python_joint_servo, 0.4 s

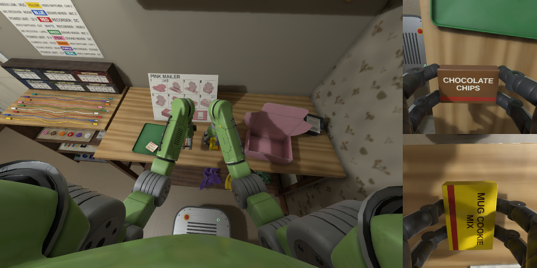R joints -21 -2 46 71 115 153 46, 482 -45 112, 0 0 -100, 0 100 0, 49, tips 18 -32 146, 18 33 146, -18 33 146, -18 -32 146. L joints -13 -13 62 62 123 144 -44, 483 102 112, 0 0 -100, 100 0 0, 63, tips 18 37 146, 18 -42 146, -18 -41 146, -18 38 146. Torso joints 746. Base. Camera 100 1 779, 54 4 -84, 7 -100 0
right.servo_j([-0.368, -0.027, 0.798, 1.232, 2.015, 2.677, 0.810])
right.gripper.move(0.049)
right.move_thumb(0.018, -0.032, 0.146)
right.move_index(0.018, 0.033, 0.146)
right.move_middle(-0.018, 0.033, 0.146)
right.move_ring(-0.018, -0.032, 0.146)
left.servo_j([-0.227, -0.219, 1.084, 1.074, 2.144, 2.519, -0.774])
left.gripper.move(0.063)
left.move_thumb(0.018, 0.037, 0.146)
left.move_index(0.018, -0.042, 0.146)
left.move_middle(-0.018, -0.041, 0.146)
left.move_ring(-0.018, 0.038, 0.146)
torso.move(0.746)
base.move(0.000, 0.000, 0.000)

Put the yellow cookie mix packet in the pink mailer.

right.servo_j([-0.354, -0.043, 0.808, 1.242, 2.017, 2.679, 0.795])
right.gripper.move(0.035)
right.move_thumb(0.018, -0.001, 0.134)
right.move_index(0.018, -0.011, 0.126)
right.move_middle(-0.018, -0.010, 0.128)
right.move_ring(-0.018, 0.010, 0.128)
left.servo_j([-0.244, -0.218, 1.087, 1.074, 2.134, 2.525, -0.763])
left.gripper.move(0.048)
left.move_thumb(0.018, 0.006, 0.136)
left.move_index(0.018, 0.006, 0.130)
left.move_middle(-0.018, 0.007, 0.129)
left.move_ring(-0.018, -0.007, 0.129)
base.move(0.003, -0.053, -0.035)
